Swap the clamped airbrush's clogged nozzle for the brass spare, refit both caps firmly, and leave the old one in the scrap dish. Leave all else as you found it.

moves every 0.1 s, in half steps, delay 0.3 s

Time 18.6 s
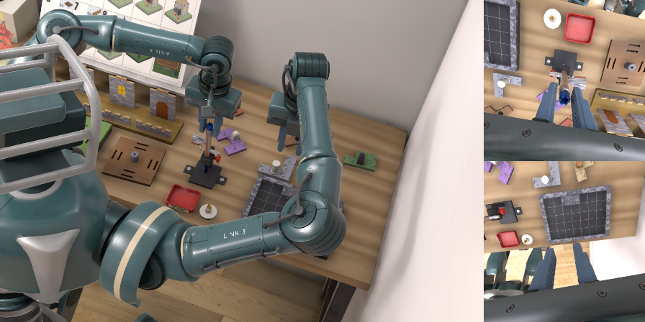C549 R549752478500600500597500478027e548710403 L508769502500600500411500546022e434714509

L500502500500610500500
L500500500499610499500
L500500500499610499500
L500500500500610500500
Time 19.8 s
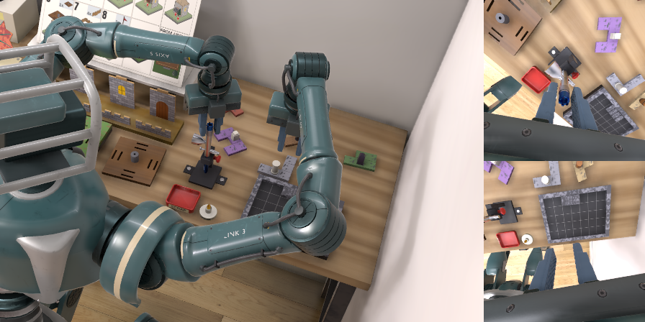C549 R549752478500600500597500478027e548710403 L508769502500600500599500516022e435725516

L499502499499610499500
L500500500499610499500
L500500500500602500500
L500500500500564500500
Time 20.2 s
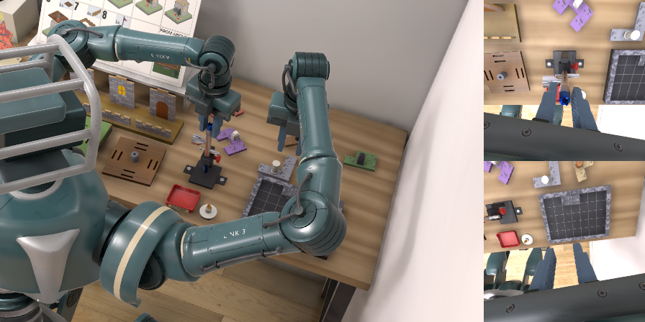C549 R549752478500600500597500478027e548710403 L508769502500600500578500438022e436728517

L500500500500524500500
hold
L500500500500498500486
hold
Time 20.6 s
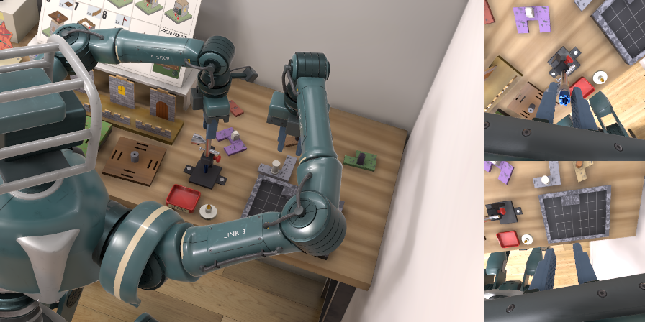C549 R549752478500600500597500478027e548710403 L508769502500600500521500402022e436730517

L500500500500500500500
hold
L500500500500492500500
L500500500501454501500
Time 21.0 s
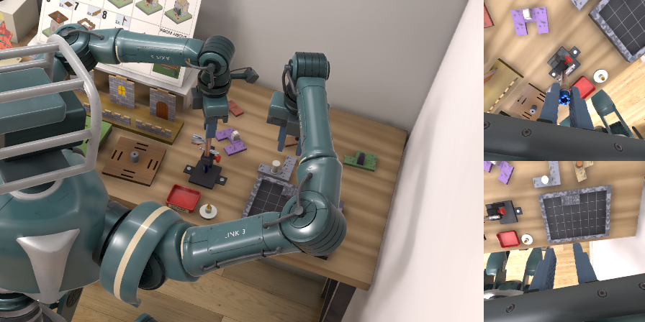C549 R549752478500600500597500478027e548710403 L508769502500600500520500402015e436730517

L500500500501412501500
L500500500500392500500e496482496
L500500500500390500500
L500500500501390501500
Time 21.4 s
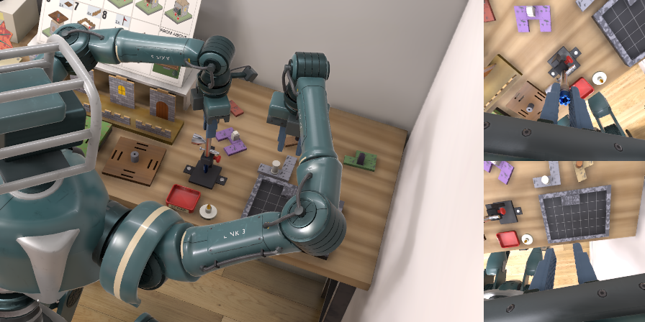C549 R549752478500600500597500478027e548710404 L508769502500600500534500406014e436730517

L500500500501390501500
L500500500501388501500
L500500500501388501500
L499500501501390501500
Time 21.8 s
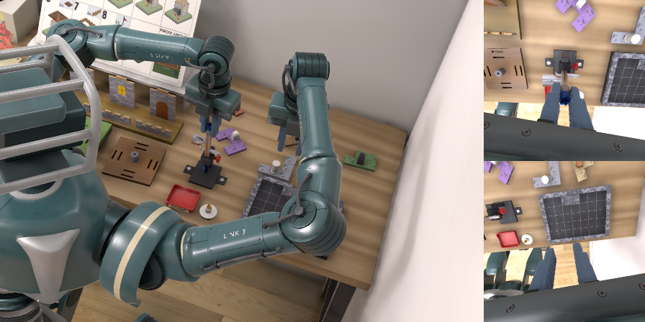C549 R549752478500600500597500478027e548710404 L508769502500600500592500461014e435727516

L499500501500390500500
L499500501500388500500
L500500500500388503500e498480487
L500500500500390503500
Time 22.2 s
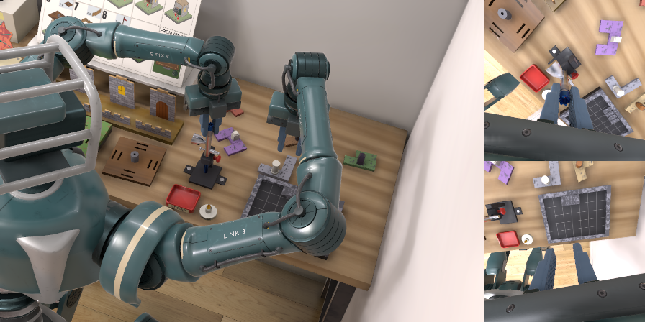C549 R549752478500600500597500478027e548710404 L508769502500600500591500542014e435724515

L500500500501390501500
L500500500500390500500
L500500500500388500500
L500500500499390501500
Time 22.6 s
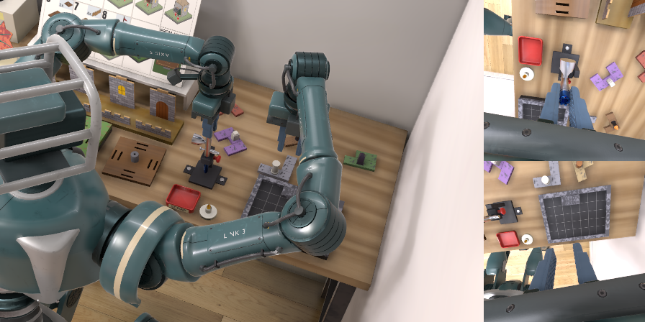C549 R549752478500600500597500478027e548710404 L508769502500600500529500596014e434720513

L500500500499390501500
L500500500501390501500e496476480
L500500500501388501500
L500498500500388500500
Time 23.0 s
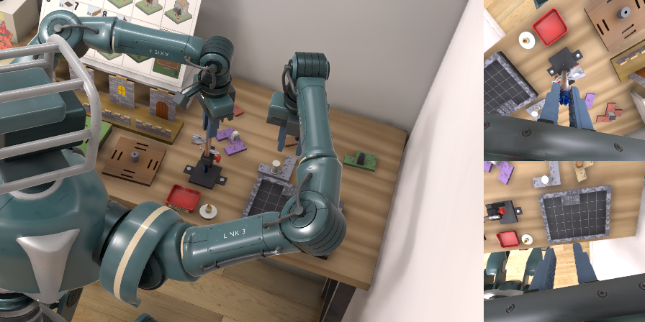C549 R549752478500600500597500478027e548710404 L508769502500600500449500586014e434717511

L500498500500390500500
L500496500500390503500
L500496500500390503500
L500494500500390500500
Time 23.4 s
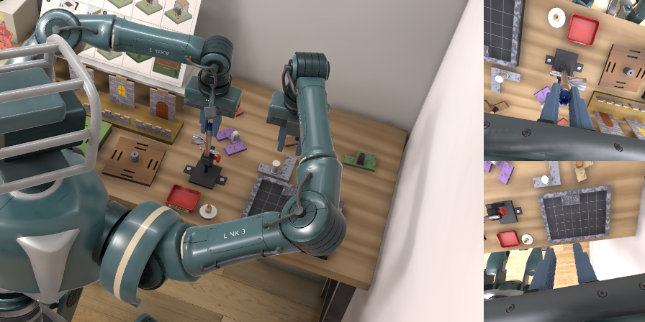C549 R549752478500600500597500478027e548710403 L508769502500600500402500519014e433712508

L500494500500388500500
L500492500500390500500e504478469
L500492500500396500500
L500492500500436500500
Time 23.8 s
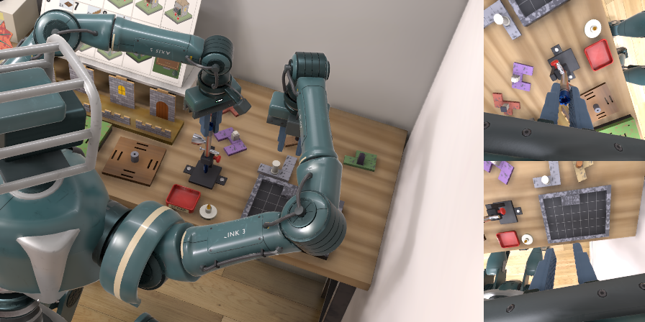C549 R549752478500600500597500478027e548710403 L508769502500600500420500440014e433708503

hold
hold
L500502500500500500500
hold
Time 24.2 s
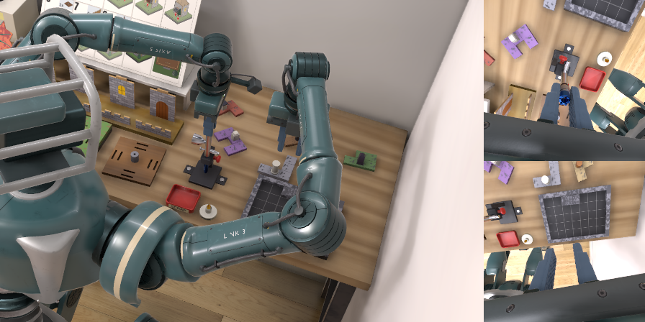C549 R549752478500600500597500478027e548710404 L508768502501600500477500403014e433705498

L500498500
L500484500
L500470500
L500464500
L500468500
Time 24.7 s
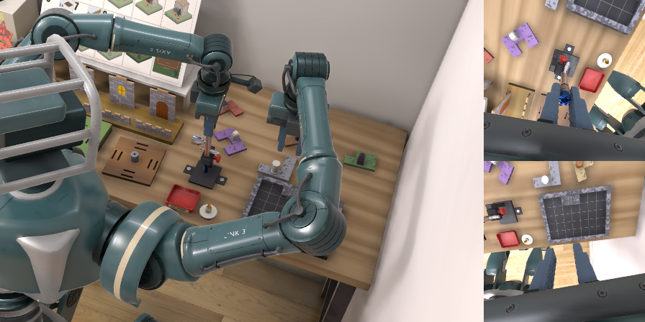C549 R549752478500600500597500478027e548710404 L508768502500600500478500402014e433705498

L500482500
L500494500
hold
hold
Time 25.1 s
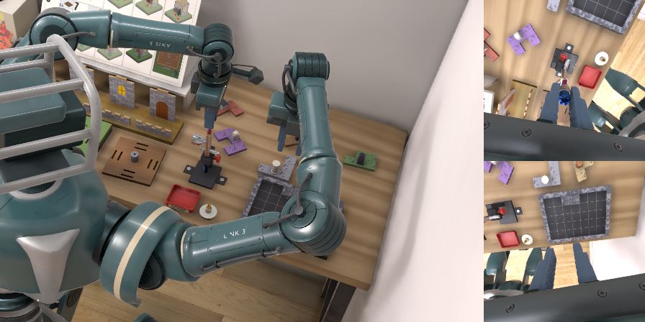C549 R549752478500600500597500478027e548710403 L508761502501600500478500402015e433704497

R485502511 L482500499499506499500
R467504521500502500500 L459500501498516496500
R446506532500504500500 L438500503498536487500
R434508540500506500500 L426504501498556482500
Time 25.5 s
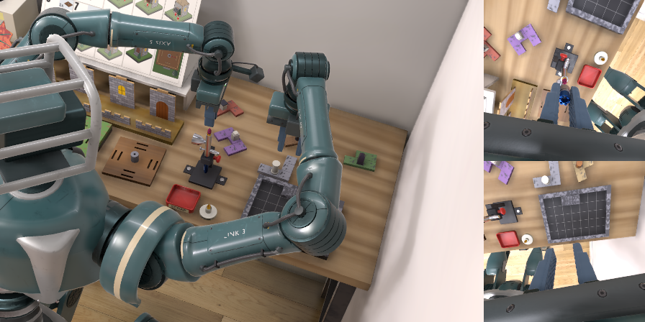C549 R549752478500600500597500478027e548710403 L508761502500600500478500402014e433704497

R427510547500508500500e487482547 L419512500499566480500
R423510549500508500500e493492556 L416522500502570477500
R423512549500506500500e494498560 L419532500503572476500
R423510549501506501500e493502564 L421538498506570476500
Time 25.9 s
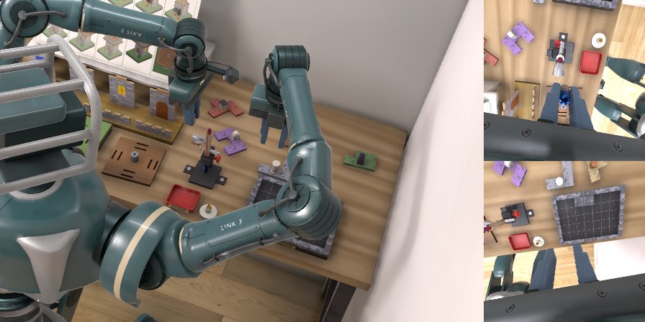C549 R539753484500600500597500475027e546706410 L496761503509600498453502412014e417696504

R429512546501506501500e490504561 L426540498509564476500
R437514540500506500500e490506556 L433538499510558477500
R450520531e495510547 L445534498510550480500
R464526522e499510534 L455528499509542484500
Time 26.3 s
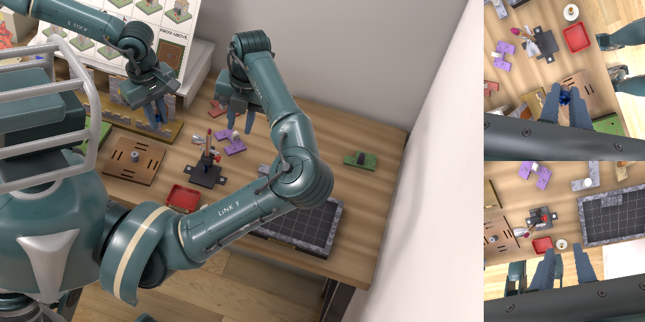C549 R522756495500600500595500470027e544705423 L479767503524597492416517448014e392698518

R482528511 L466520499508530488500
R494526503 L474514498505520491500
R500516500501500501500 L484508499504512496500
hold
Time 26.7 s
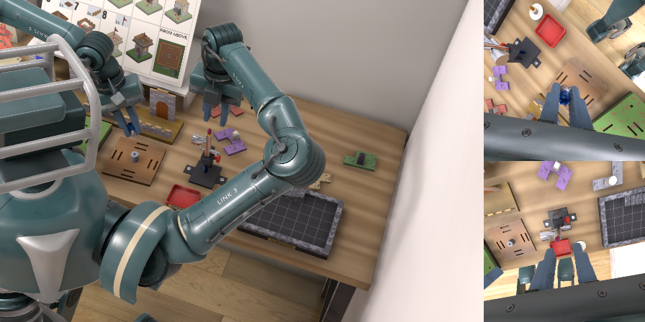C549 R510760502500600500594499467027e542706434 L466775502536593488407534485014e375707525

hold
hold
R496516504
R495532509500500500494
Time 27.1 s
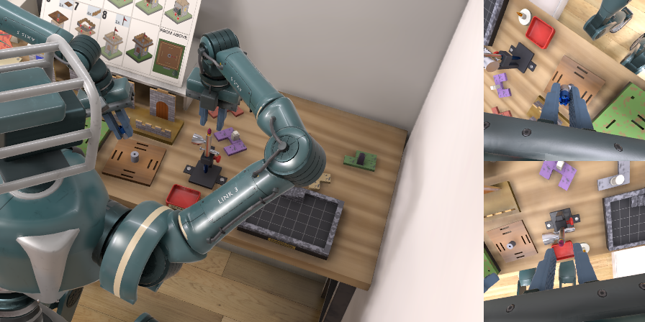C549 R509763502500600500594500467027e542707434 L462776502538591487408538496014e370709527

R496534507
R497524503
R500514500
hold
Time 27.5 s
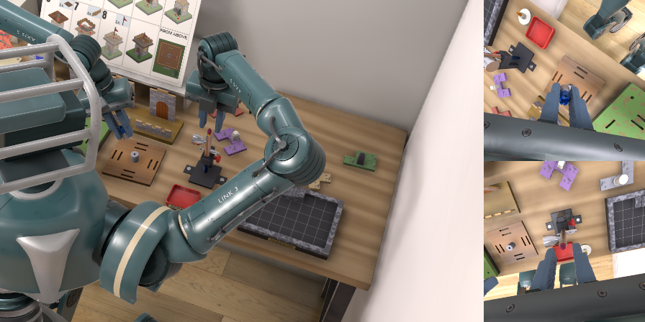C549 R509767503500600500594500467021e542708436 L462776502538591487408538496014e370709527

hold
R500500500500500500480
hold
hold
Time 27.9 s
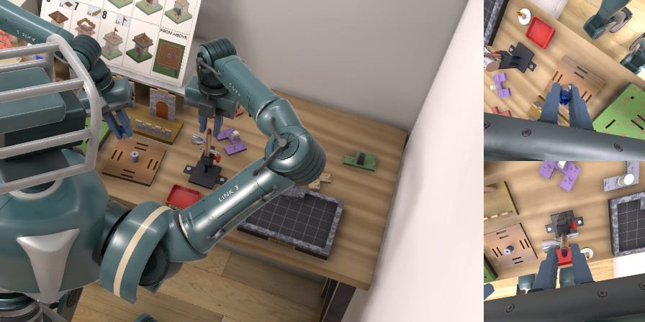C549 R509770504500600500595500467021e543709437 L462776502538591487408538496014e370709526

hold
hold
hold
R500490500
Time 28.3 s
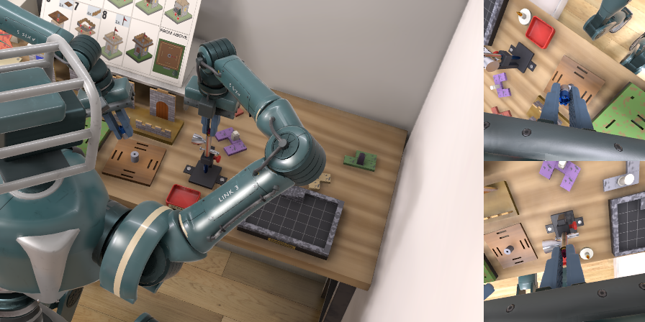C549 R509770504500600500595500467007e543709437 L462776502538591487408538496014e370709527

R500478500
R498458496
R495450490501500499500e497492489
R486488474506500497500
R477536457508500494500
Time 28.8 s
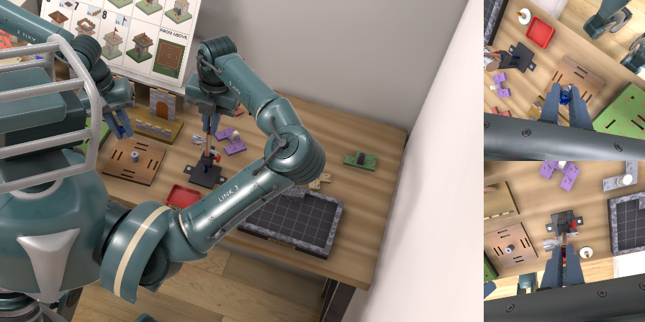C549 R509768504500600500594500467007e542708436 L463776502538591487408538496014e370709527

R469560448512500492500
R468568446515500492500
R472570450515500492500
R475566456514500491500e507504490
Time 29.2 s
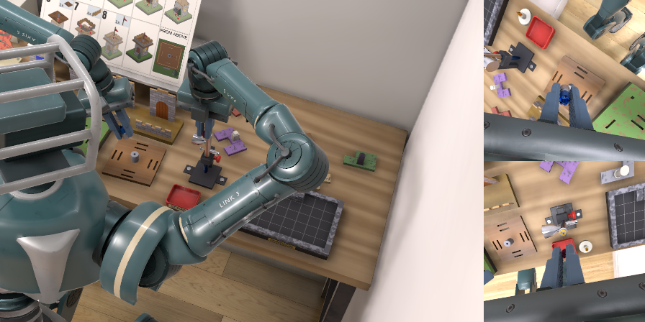C549 R505768497503600505594498467007e543707432 L462776502538591487408538496014e370710526

R481562467512500492500e504504504
R488560478511500494500e502506513
R494554489507500495500e507516522
R498548496506500497500e511528526
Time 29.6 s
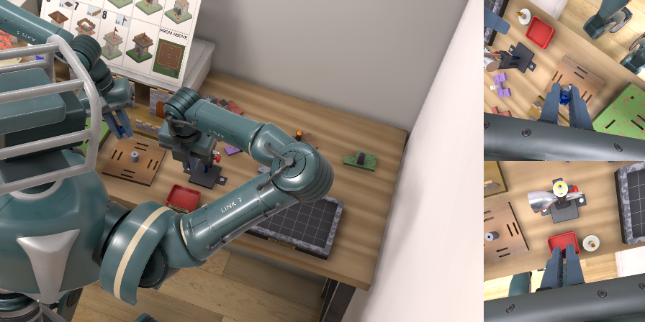C549 R499783486510598517594496467007e545708427 L462776502538591487408538496014e370710526

R500538500504500498500e510524522
R500528500e505514515
R500514500
hold
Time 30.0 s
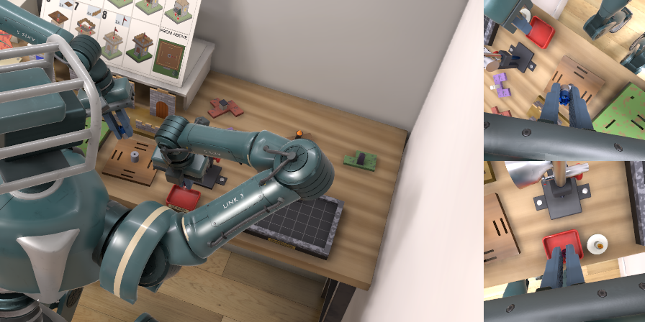C549 R497795484513597522594495467007e546711431 L462776502538591487408538496014e370709526

hold
R499512501
R497524503
R499528501
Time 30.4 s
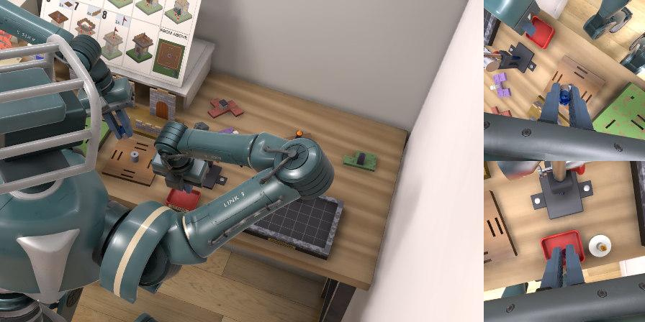C549 R497797484513597522594495467007e547713433 L462776502538591487408538496014e370709526

R500522500
R500512500
hold
hold
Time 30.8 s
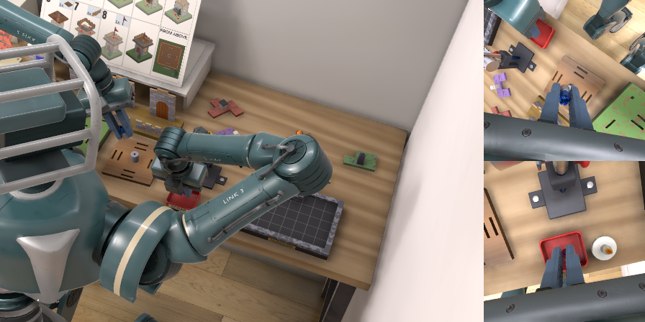C549 R497802484513597522594495467007e547714436 L462776502538591487408538496014e370709526

hold
R500502500
R500508500
R500512500
R500512500
R500510500
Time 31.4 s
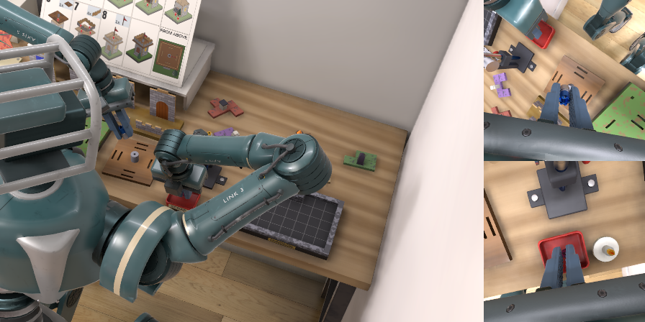C549 R497803484513597522594495467007e547715437 L462776502538591487408538496014e370709526

R500500500
hold
R500500500
hold
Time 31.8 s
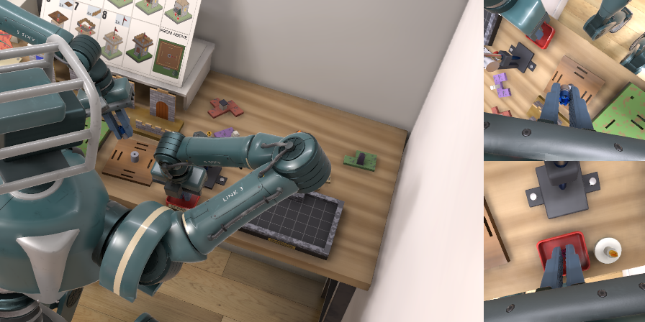C549 R497805484513596523594495467007e546715439 L462776502538591487408538496014e370709526

hold
hold
R500500500500500500513
hold
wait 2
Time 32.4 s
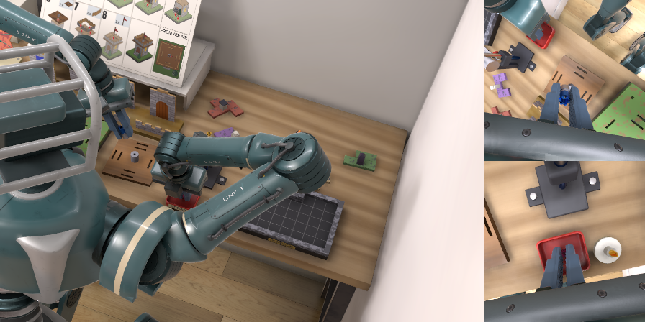C549 R497805484513597522594495467007e546715438 L462776502538591487408538496014e370709526

hold
hold
R499478499
R500454497499500501500
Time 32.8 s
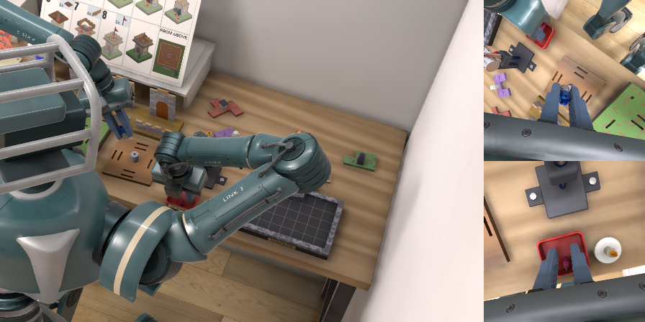C549 R497805484513597522594495467020e546715438 L462776502538591487408538496014e370709526

R498430493493500505500
R495418482488500508506
R485432451485500508500e506488449
R484456426483500509500e513502447
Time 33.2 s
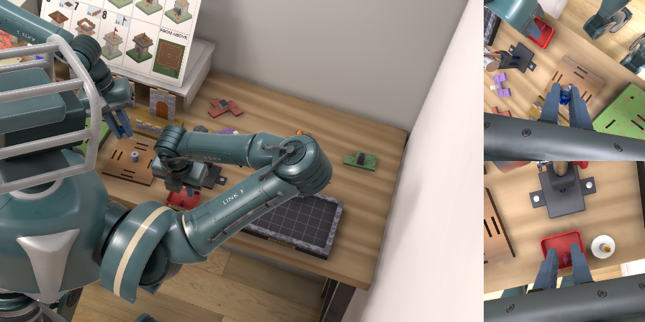C549 R497798484512597521594495467020e546713435 L462776502538591487408538496014e370709527

R518478441483500509500e527524441
R557492473483500509500e536544443
R575506506485500508500e531548463
R572516525486500506500e522540488
